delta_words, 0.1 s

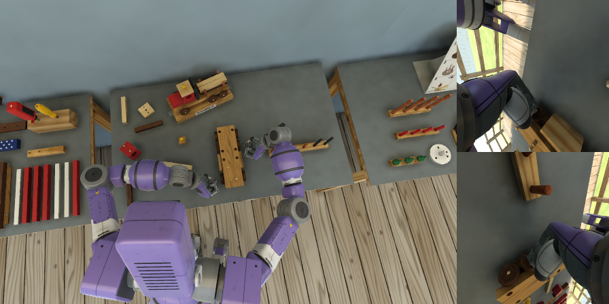R 66 1133 321, -78 49 38, 11 71 -69, 0, tips 21 44 80, 18 46 124, 6 44 74, -10 40 66. L -62 1133 154, 64 62 46, -14 -50 86, 0, tips 21 -44 80, 17 -47 124, 6 -44 75, -10 -40 67. Base. Camera 1181, 0 97 25, 100 0 0

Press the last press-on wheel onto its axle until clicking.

R right 0t501500501i499502501m500500500 L right 6 away 1 tipaway 0t500500500i500499501m500500500r500500500
